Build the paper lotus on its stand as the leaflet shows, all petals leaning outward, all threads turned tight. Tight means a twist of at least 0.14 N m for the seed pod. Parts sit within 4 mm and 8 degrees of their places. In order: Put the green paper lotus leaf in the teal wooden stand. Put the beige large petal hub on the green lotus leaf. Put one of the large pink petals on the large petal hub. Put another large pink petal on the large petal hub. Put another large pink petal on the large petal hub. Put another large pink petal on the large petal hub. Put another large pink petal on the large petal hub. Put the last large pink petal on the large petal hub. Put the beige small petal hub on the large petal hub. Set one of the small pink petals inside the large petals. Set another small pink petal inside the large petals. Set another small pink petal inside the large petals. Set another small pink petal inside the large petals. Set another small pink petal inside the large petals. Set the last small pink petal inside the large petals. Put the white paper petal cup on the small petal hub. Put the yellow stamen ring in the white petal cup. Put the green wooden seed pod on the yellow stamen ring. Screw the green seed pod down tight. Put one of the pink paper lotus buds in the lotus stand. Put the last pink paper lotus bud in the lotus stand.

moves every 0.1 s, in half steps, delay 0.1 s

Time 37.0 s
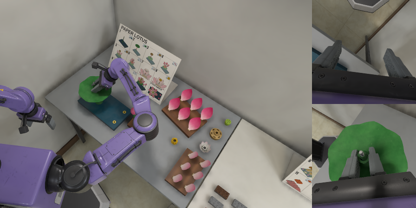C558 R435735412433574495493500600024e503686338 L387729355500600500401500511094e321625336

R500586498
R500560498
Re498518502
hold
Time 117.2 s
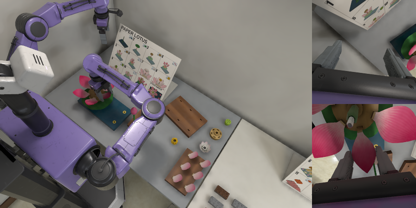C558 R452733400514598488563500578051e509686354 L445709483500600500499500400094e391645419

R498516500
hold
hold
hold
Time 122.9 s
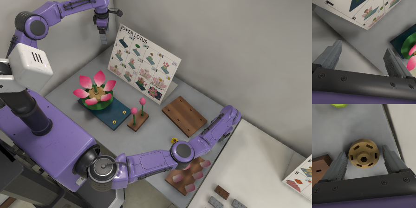C558 R600768368500600501556501417078e537700315 L445709483500600500499500400094e392643419

hold
hold
R498498500500500500495
hold
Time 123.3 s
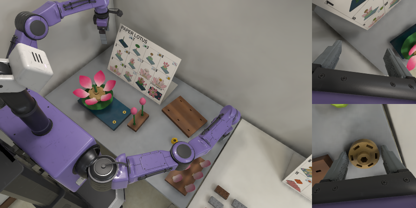C558 R600768368500600501556500417073e537700314 L445709483500600500499500400094e391643419

R500498500500500500495
R500500500
R500500500500500500495
hold
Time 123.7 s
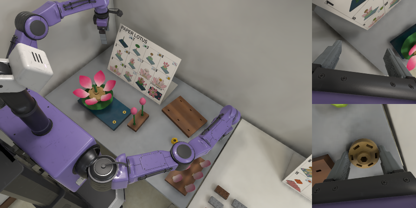C558 R600768368500600501556500417063e537700314 L445709483500600500499500400094e391643419

hold
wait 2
R498472500
R494440502
R471398508
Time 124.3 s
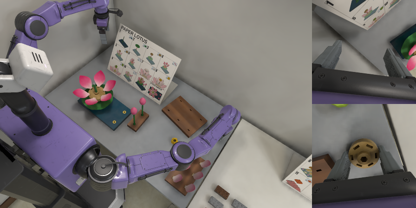C558 R600767368500600500556500417063e537700314 L445709483500600500499500400094e391643419

R443370516500502500500e516452439
R408362524
R381368532
R361382536500504502500
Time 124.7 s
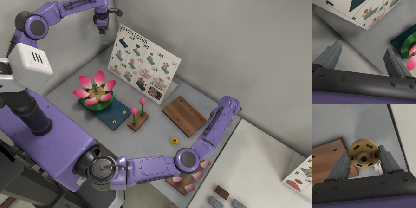C558 R591748371501600501555500417063e539693305 L445709483500600500500500400094e392643419

R347394539
R339406541500504502500e500460476
R333414542500504502500e498464494
R330424544e497466512
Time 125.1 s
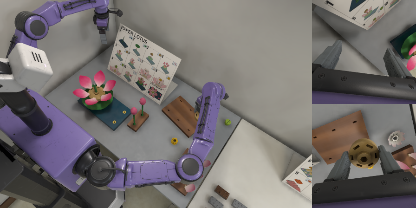C558 R569732377501600501554500416063e540686298 L445709483500600500499500400094e392643419

R328430546500504502500
R326434548
R322440548500504502500
R320444548e484450559
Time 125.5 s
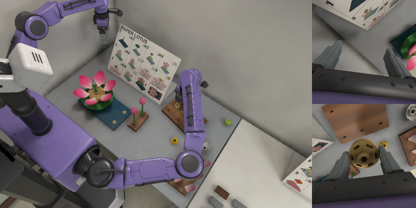C558 R543721384501600501552500415063e539680300 L445709483500600500499500400094e392643419

R320448548500504502500e479452569
R318452549500504502500e472450578
R318454549500504502500e464446586
R316458549500504502500e455446593
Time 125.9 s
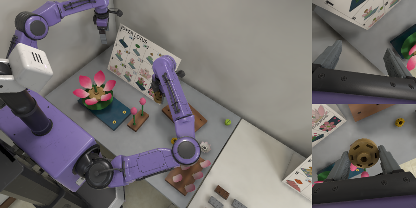C558 R516713391501600501550500414063e537673309 L445709483500600500499500400094e392643419

R318462549
R316468549500504502500
R316472549e423448601
R316476549500504502500e413454602
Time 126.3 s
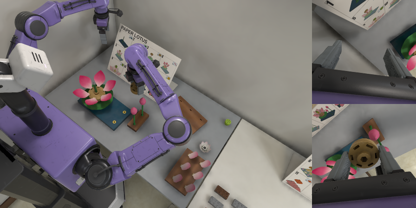C558 R488707399501600500549500413063e529664323 L445709483500600500499500400094e392643419

R314482549502504500500e401462603
R314492549502504500500e391470601
R316502549502504502500e383480596
R330518544502504502500e388494586
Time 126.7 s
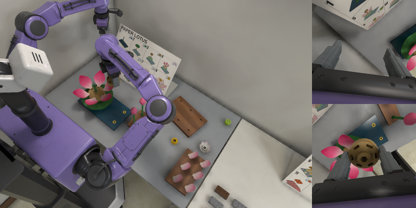C558 R460705406501600500547500412063e515657339 L445709483500600500499500400094e392643419

R355534538
R398550527
R441558516
R473546508
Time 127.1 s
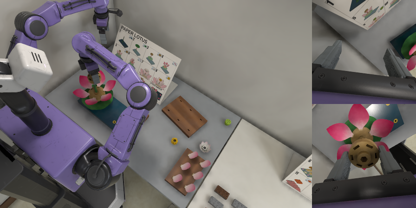C558 R439710411501600500545500411063e499656351 L445709483500600500499500400094e392643419

hold
R498512502
hold
hold
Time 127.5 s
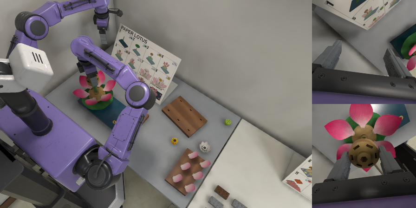C558 R437715412500600501545501411063e497659353 L445709483500600500499500400094e392643419

R500500500
R500502500
R500510500
R498522498
R498534498
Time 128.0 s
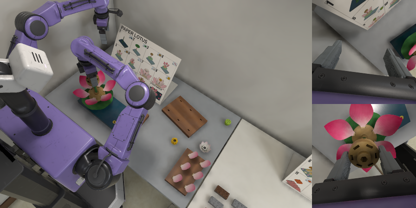C558 R437716412500600501545501411063e497659353 L445709483500600500499500400094e391643419

R498542498e505522508
R500546500e505528510
R500550500
R500558500
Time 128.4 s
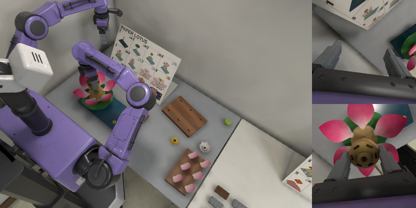C558 R436722412500600501545500411063e498662354 L445709483500600500499500400094e391643419

R500568500
R498576498
R498576498e505540512
R498558498e503532510
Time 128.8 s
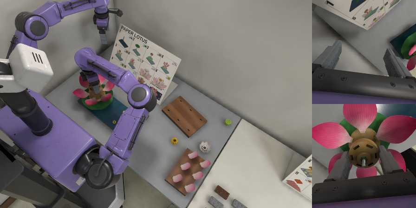C558 R437732412500600501545501411063e498666356 L445709483500600500499500400094e391643419

Re504524506
hold
hold
hold
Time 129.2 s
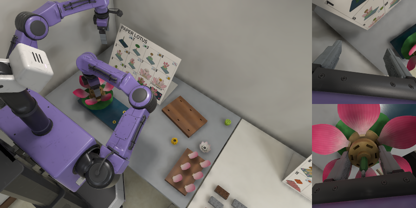C558 R437738412500600501545501411063e499671357 L445709483500600500499500400094e392643419

R498500498498500500510
R498500498498500500509
hold
hold
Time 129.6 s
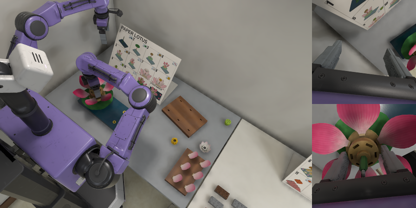C558 R436738412500600500545500411072e499671357 L445709483500600500499500400094e391643419

hold
hold
R500474500
R500446500
R500416500
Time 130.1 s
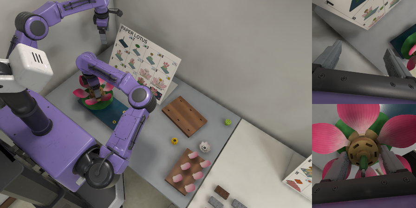C558 R436737412500600500545500411072e499671357 L445709483500600500499500400094e391643419

R500402498e495452484
R504400494e497452482
R515406487e508456476
R547418463500504500500e539454455
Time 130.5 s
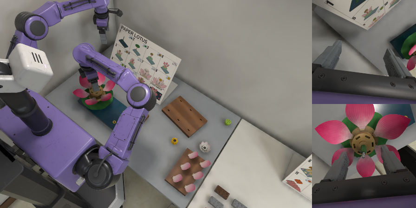C558 R437722412500600500545500411072e498664355 L445709483500600500499500400094e392643419

R579434435500510500500e573458429
R613454410500520500500e603464401
R634472391500532500500e617472378
R645488382498548500500e616480360
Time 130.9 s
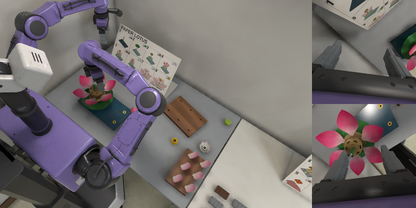C558 R448712403500600501540501408072e507657346 L445709483500600499499499400094e391643419

R649498378498562500481e607488345
R649508376498576500500e592496334
R647512376498590500500e574502327
R641516382498600500500e558510328
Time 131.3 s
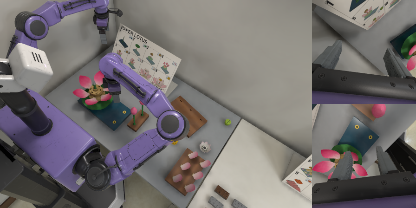C558 R471711385500600501509501400053e524655324 L445709483500600500499500400094e391643419

R632520387498606500500e542518335
R622522396496610500500e529526348
R613522404496612498500e518534361
R606522411496612498500
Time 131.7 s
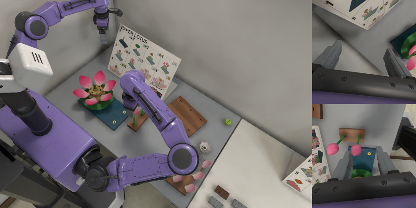C558 R492714368501600501455501411053e532657297 L445709483500600500499500400094e392643419

R600524417498612498500
R594524422498612500500
R589524426498612500500
R583524430498612500500
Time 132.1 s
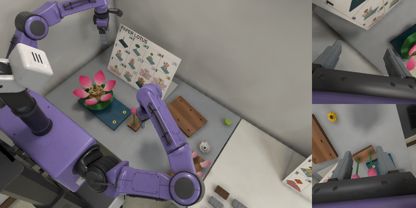C558 R507717355501600500413500451053e533664278 L445709483500600500499500400094e391643419

R579526431498612500500
R577526435498612500500
R575526437498612500500
R572528439498612500500
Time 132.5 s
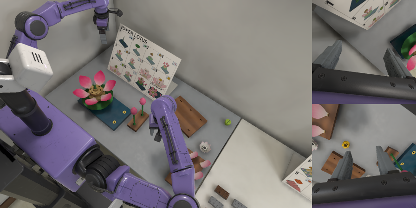C558 R519721345500600499400500507053e532674265 L445709483500600500499500400094e391643419

R570528441498612500500
R568530445498612500500
R566530444498612502500
R564530446498612502500
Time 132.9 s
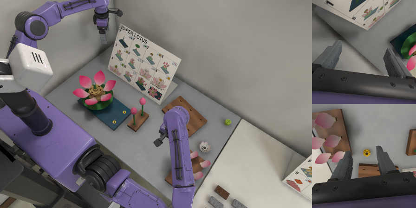C558 R530725336498600499421499561053e530689256 L445709483500600500499500400094e391643419

R562532448498612502500
R562534448498612500500
R560536450498612500500
R560538450498612500500
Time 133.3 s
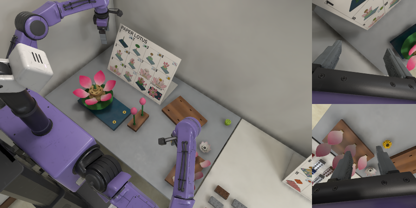C558 R540730329497600500469499595053e525700252 L445709483500600500499500400094e391643419

R558540452498610502500
R555546454498610502500
R553554458500606500500
R543560465500588500500
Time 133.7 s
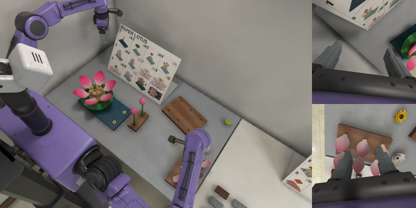C558 R548736322496600501527500596053e521706247 L445709483500600500499500400094e391643419

R532562472500566498500
R519546483500540500500
hold
R504510498
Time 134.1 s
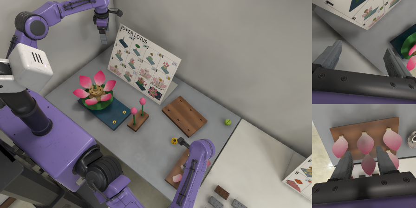C558 R554745317496600502559500580053e517709245 L445709483500600500499500400094e391643419

hold
hold
hold
R502522502
R506546504500500498500e494522504
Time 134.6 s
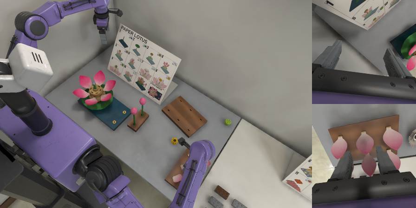C558 R554745317496600503561500579053e516710244 L445709483500600500499500400094e391643419

R506568504e490530503
R504570502e488534505
R500554500e488526501
R500530500e492516501
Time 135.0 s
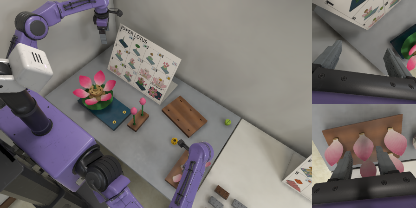C558 R555754318497600502561500579053e515713245 L445709483500600500499500400094e391643419

hold
hold
hold
R498500500500500500484
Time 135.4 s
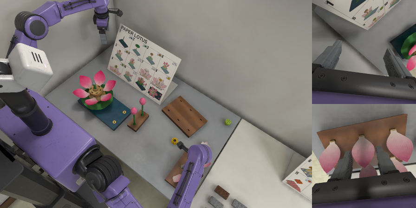C558 R555757318497600502561500579053e514715245 L445709483500600500499500400094e392643419

hold
hold
hold
R500500500
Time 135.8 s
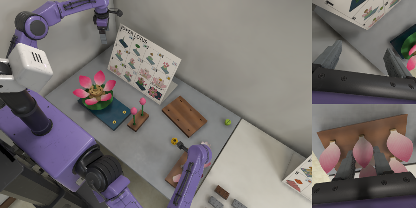C558 R555757318497600502561500579041e514715245 L445709483500600500499500400094e392643419

hold
hold
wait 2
R500496500
R500472500
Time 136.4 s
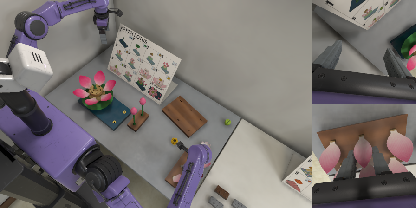C558 R555757318497600502561500579037e514715245 L445709483500600500499500400094e392643419

R500446504
R498422522500498500500
R495410548500496500500
R488406589500492500500
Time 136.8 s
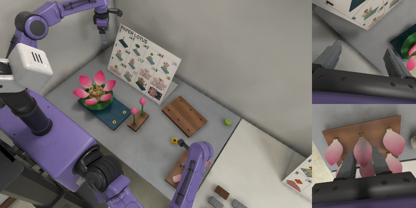C558 R554750319497600503561500580038e516712245 L445709482500600500499500400094e392643419

R479406625500490500500
R469410652500488500500
R460416664500486500500
R450422669500484500500
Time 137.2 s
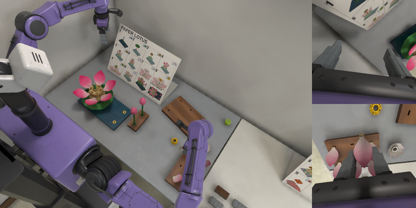C558 R552735337497600502556500583037e528693254 L445709483500600500499500400094e392643419

R442428668500484498500
R430432668502482500500
R418434665502482500500e495392654
R405438658502482500500e484412649
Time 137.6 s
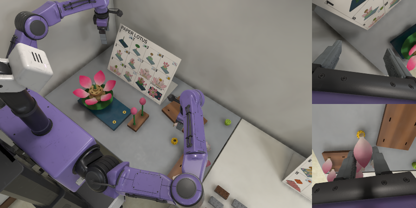C558 R543724363497600500549501587038e534668276 L445709483500600500499500400094e391643419

R391440651502482500500e472428644
R376444640502480500500e462438638
R365448629502480498500e453446629
R352452616502480498500e445452620
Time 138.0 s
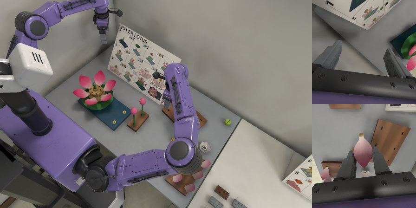C558 R527715385498600500540501591038e531655299 L445709483500600500499500400094e392643419

R342456603502480498500e438458612
R333462589502480500500e433462604
R326470576502480500500e427466595
R317478559502482500500e414458586
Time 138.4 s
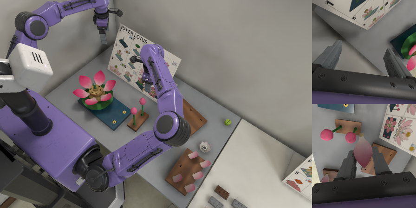C558 R503708401499600500531500595037e522647317 L445709483500600500499500400094e392643419

R314488547500482500500e400454577
R311500535500482500500e387450566
R314514525500482500500e387460560
R329538514502484500500e390470552
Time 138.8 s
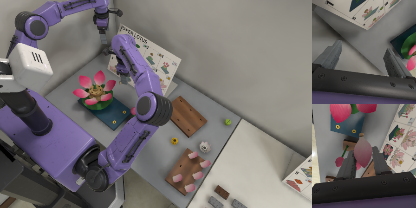C558 R474706409499600499521501598037e507641330 L445709483500600500499500400094e392643419

R353560506502488500500e408486548
R400574501
R442578500
R476558500502498502500
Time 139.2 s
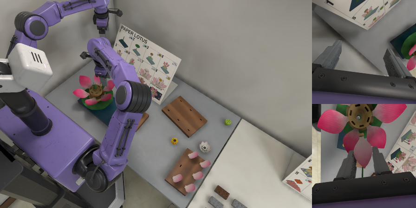C558 R452715410500600500515500599038e492637338 L445709483500600500499500400094e392643419

hold
R498514500
hold
hold
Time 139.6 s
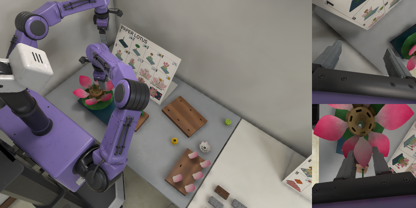C558 R450721410499600500515500599038e490638341 L445709483500600500499500400094e392643419

hold
R504504502500500502500
R506508504
R504512504
R502514502500500502500
